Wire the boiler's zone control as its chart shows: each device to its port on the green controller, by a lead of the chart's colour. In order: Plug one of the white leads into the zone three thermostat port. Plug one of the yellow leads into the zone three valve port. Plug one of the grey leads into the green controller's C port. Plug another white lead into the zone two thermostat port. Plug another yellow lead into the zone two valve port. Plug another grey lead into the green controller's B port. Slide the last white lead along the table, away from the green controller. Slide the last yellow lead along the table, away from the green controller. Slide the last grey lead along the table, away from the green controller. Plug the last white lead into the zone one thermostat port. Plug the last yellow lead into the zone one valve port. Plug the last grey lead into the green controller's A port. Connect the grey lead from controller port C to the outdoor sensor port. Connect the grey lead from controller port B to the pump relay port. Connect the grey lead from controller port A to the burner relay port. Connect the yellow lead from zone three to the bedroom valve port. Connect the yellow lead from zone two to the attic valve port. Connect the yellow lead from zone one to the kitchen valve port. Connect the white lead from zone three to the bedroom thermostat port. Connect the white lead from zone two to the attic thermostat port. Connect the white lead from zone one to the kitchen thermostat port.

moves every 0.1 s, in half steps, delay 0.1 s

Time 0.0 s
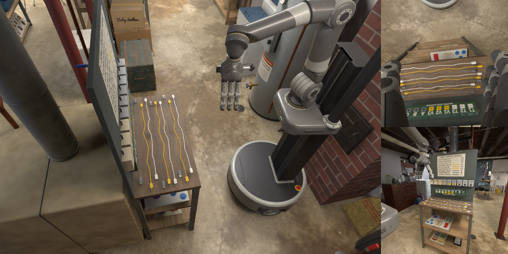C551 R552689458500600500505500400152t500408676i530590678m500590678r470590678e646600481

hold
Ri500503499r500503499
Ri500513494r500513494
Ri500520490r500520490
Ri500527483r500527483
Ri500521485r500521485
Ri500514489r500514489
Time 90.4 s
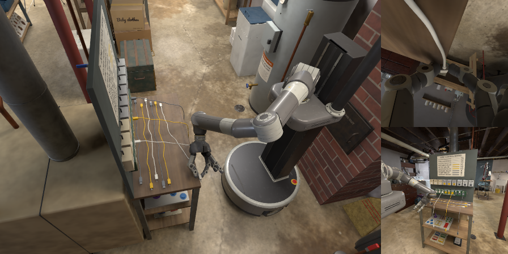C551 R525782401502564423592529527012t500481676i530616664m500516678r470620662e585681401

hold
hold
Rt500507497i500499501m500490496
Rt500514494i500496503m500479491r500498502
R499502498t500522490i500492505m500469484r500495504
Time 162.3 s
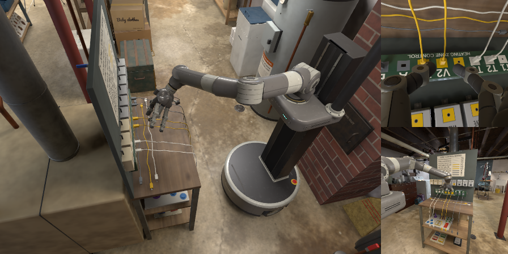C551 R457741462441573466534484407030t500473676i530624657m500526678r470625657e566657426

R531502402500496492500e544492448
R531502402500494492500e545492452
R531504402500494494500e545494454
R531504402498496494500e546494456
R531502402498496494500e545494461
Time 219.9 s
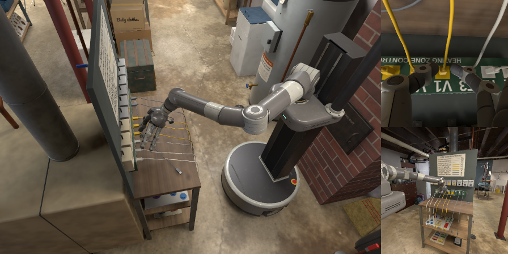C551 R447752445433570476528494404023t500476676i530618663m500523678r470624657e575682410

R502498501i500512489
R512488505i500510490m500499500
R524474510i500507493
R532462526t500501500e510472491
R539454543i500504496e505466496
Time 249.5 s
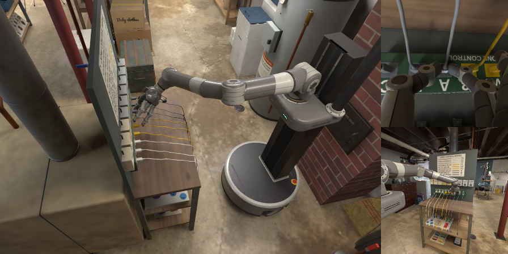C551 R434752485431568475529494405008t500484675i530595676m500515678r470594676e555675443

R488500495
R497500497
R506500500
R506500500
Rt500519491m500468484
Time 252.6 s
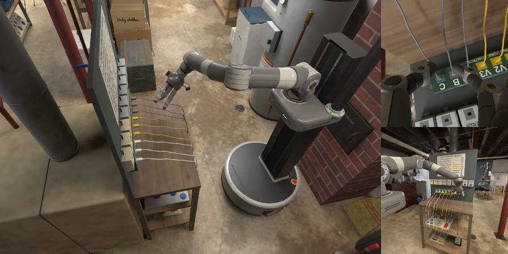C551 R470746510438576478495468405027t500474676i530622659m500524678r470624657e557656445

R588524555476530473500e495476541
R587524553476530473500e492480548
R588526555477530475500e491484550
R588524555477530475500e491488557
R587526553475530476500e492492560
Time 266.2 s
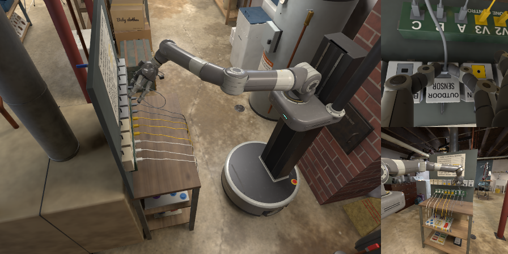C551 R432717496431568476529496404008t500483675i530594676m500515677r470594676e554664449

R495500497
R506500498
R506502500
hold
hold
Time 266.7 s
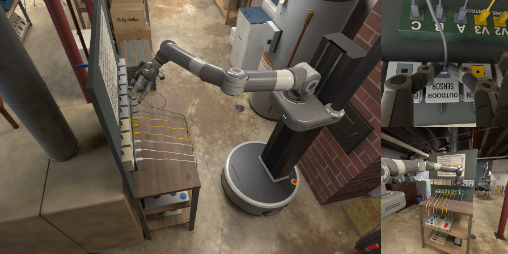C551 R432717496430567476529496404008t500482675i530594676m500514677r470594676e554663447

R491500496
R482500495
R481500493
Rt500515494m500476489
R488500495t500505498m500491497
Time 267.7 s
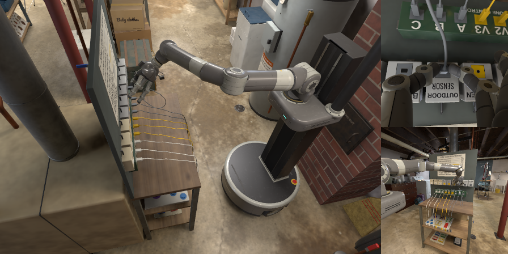C551 R432717496430567476529496404015t500479675i530594676m500517677r470594676e554663448

R517484508t500494501i500517491m500506500r500517491
R528468519t500497501i500520488r500520488
R537456535t500499501i500514490r500514490e505472503
R538452548i500511492r500511492
R533462545499500498500i500508494r500508494
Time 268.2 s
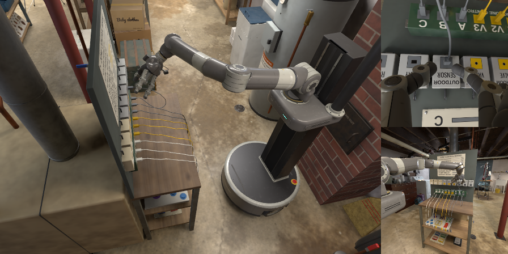C551 R439710501430567476529496404026t500474676i530617663m500524678r470617663e556658447

R529476531499502498500m500500501
R533496514495506495500i500504497r500504497
R540512503491512490500
R561526504486518485500
R578532505483522484500e518484468
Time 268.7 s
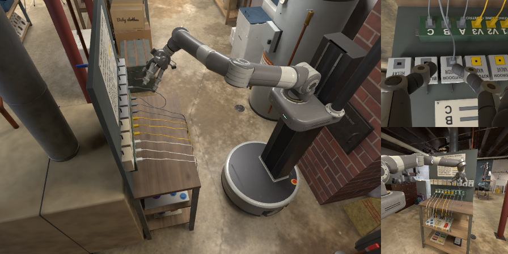C551 R449708507432569477522489403027t500474676i530625657m500524678r470625657e558652447

R588536505480524481500e518486468
R593542506480526479500
R591546508480526479500
R587550507480526479500
R583556508477526477500e505492496
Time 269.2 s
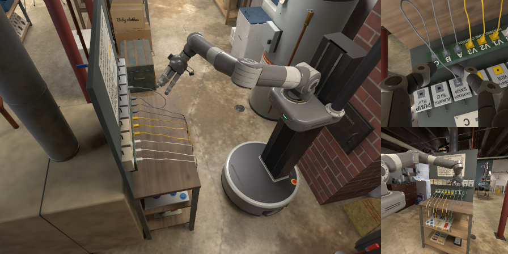C551 R474719509439576479494469405027t500474676i530625657m500524678r470625657e563646439

R580562511477526477500e499500502
R577566514480526479500
R577568514480526479500
R576568512480526479500
R575568515480526479500e486510523
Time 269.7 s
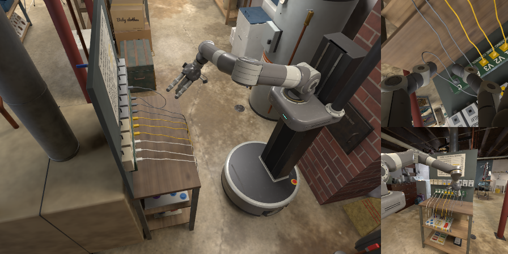C551 R497737512448582477464454419027t500474676i530625657m500524678r470625657e563644440

R577568514480526479500e483514528
R577568514480526479500e482514534
R568568512478528481500e482516538
R559570511476530482500e479518543
R545570506475532486500e479518543
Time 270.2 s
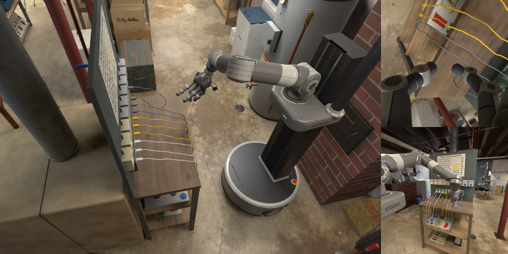C551 R517757515457586471436449443027t500474676i530625657m500524678r470625657e558648449

R530570502476536490500e480522549
R516572500475540492500e482524547
R508572498476542494500e483528550
R503572497476544496500e485528550
R503572497476544496500e487530549
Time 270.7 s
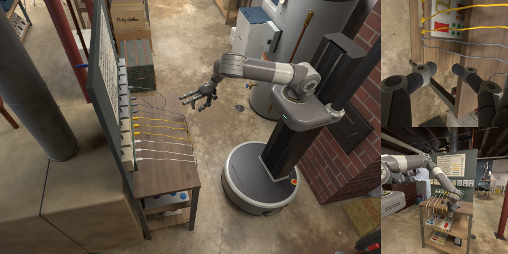C551 R523777515452581468418445485027t500474676i530625657m500524678r470625657e553654462

R505570496476544496500e488534547
R505570496474544497500e489536549
R505572496474542497500e490538553
R505572496476542496500e493542550
R505572495476544496500e495540549
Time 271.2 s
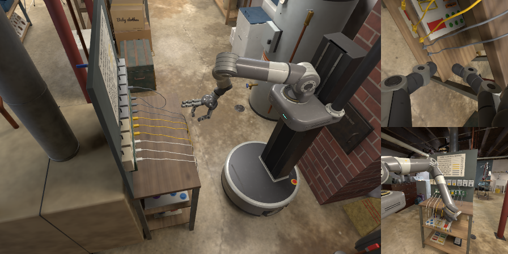C551 R524797514442576471420451534027t500474676i530625657m500524678r470625657e549664477

R505572495476544496500e497544551
R503572497476544496500e500550544
R505572495474542497500e502552543
R504572493474542497500
R505570495476544496500
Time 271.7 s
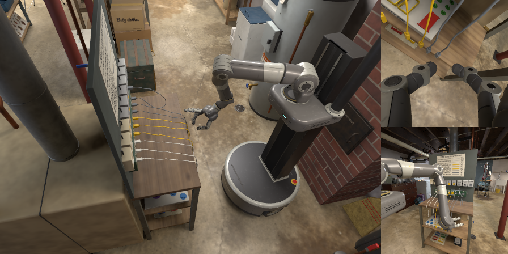C551 R524817513433572479442467574027t500474676i530625657m500524678r470625657e549677490

R505572495476544496500e508552537
R505570495476542496500e510558528
R505564495478538496500
R503552495482532497500
R503536497487522497500
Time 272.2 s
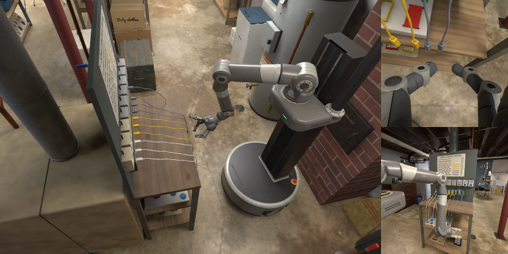C551 R525837512430570490476489596026t500474676i530625657m500524678r470625657e552692501

R501522498493514498500
R500510500498506499500
hold
hold
hold
R492502494500510500500
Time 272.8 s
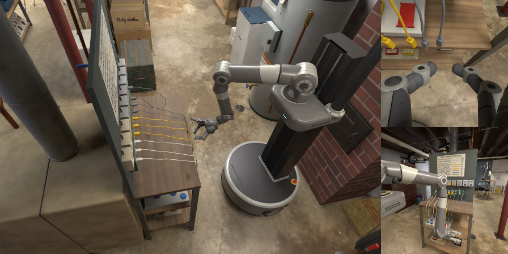C551 R525841511430571493484494599026t500474676i530625657m500524678r470625657e553696504

R483506490499522502500
R473508487499534502500e497508480
R466510482499544502500
R463510477499548504500
R463510479499544502500
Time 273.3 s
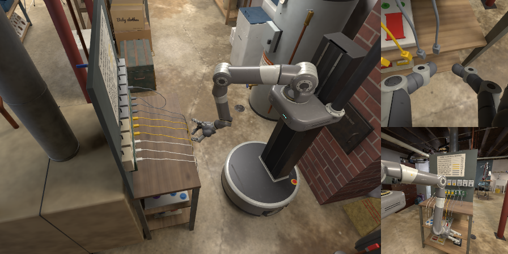C551 R519843509429569510509496599026t500474676i530625657m500524678r470625657e552697500

R464510483501534502500
R463508485501522502500
R470504490500510500500
R478502496
R489500499
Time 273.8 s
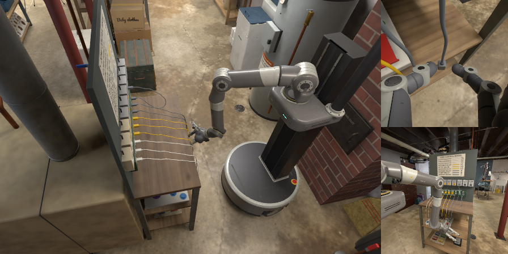C551 R510845505433568528536496593026t500474676i530625657m500524678r470625657e552699493

R496500499
hold
hold
hold
hold
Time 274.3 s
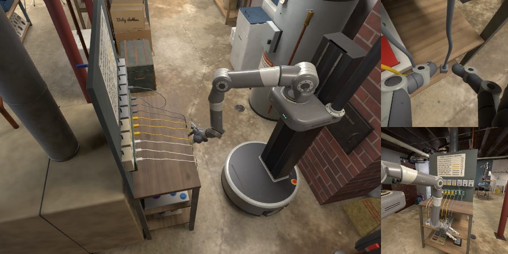C551 R508845505433568528535496593026t500474676i530625657m500524678r470625657e551699493

R501500502
hold
hold
hold
Rt500505500m500494500
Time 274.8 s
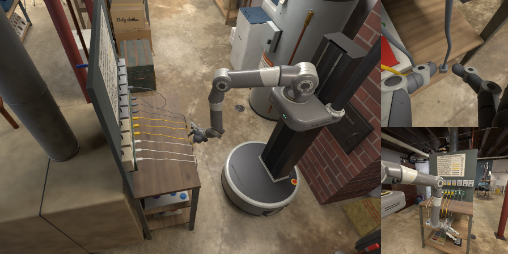C551 R508845505433568528535496593026t500474676i530625657m500524678r470625657e551699493

hold
Rt500505500m500494500
Rt500505500m500494500
Rt500505500m500494500
Rt500505500m500494499
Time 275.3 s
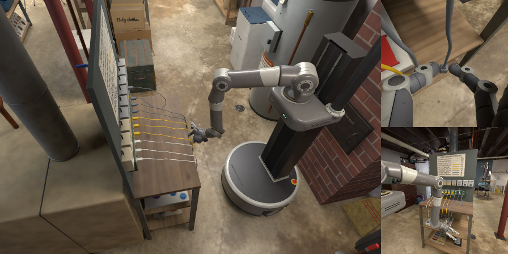C551 R508845505433568528535496593014t500479676i530625657m500517679r470625657e551699493

Rt500507497i500498501m500488495r500498501
Rt500516493i500495504m500475488r500495504
Rt500523489i500493506m500465481r500493506
Ri500492506r500492506
R502498501i500492506r500492506
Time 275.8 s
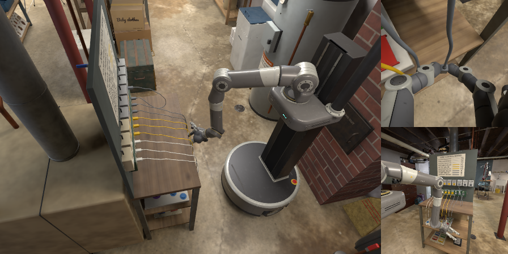C551 R508845505433568528535496593009t500482675i530621660m500514678r470620660e551699493

R507494504504494499500i500492506r500492506
R513486511508486500500i500492505r500492505
R521476515513476501500i500492505r500492505
R531468521516466500500i500492505r500492505e496478499
R536460525522460498500i500492505r500492505e495476497
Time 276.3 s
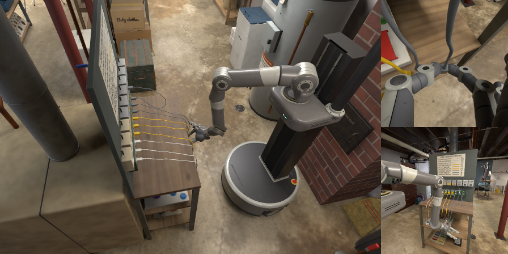C551 R511842507430567525525491596008t500483675i530608670m500514678r470608669e551697494

R537456527524456497500i500492505r500492504e497476503
R537456527522456498500e497474503
R534454526522456498500i500497501r500495502
R525450524524456497500
R514446521524456497500
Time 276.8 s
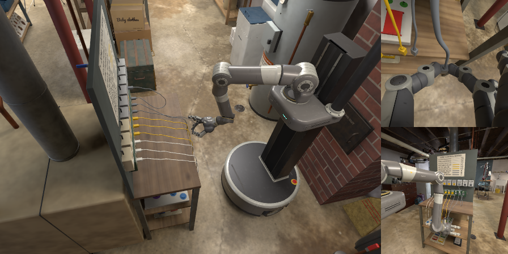C551 R521830514425565509484469594008t500483675i530598676m500514678r470597675e550690493

R504442515522456498500i500498501r500498501
R499438513522454498500
R497438511524454497500
R495438512524456497500e497464457
R494436510522456498500e498468455
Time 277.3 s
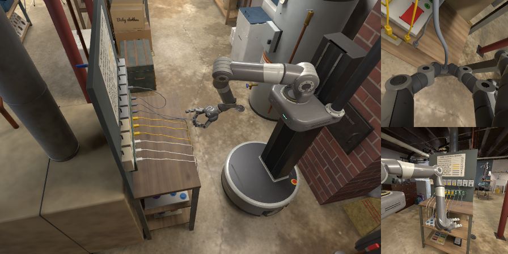C551 R523813518427567491447451569008t500483675i530595676m500514678r470595676e549678488

R494436510522456498500
R493436512524456497500
R492436510524456497500
R494436508522456498500e504472462
R494436510522456498500e505478457
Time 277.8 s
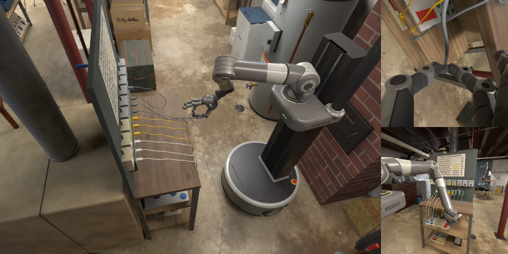C551 R522795521435573477424441527008t500483675i530595676m500514678r470595676e549668477

R494436510524456497500
R492436508524456497500
R492436508522456496500
R492436508522456496500e507486465
R488436510523458500500e507492459
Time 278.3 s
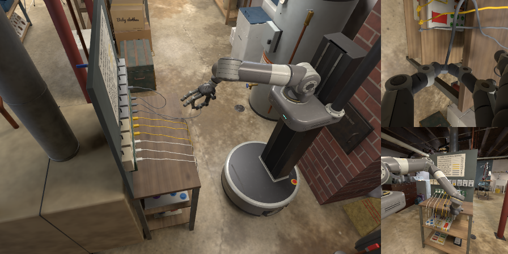C551 R521777523450581470421443479008t500483675i530595676m500514678r470595676e551661466

R477438506523460502500
R461440509522464506500
R443440512522468511500
R428442511520472513500e505496486
R420442512519474517500e503498489
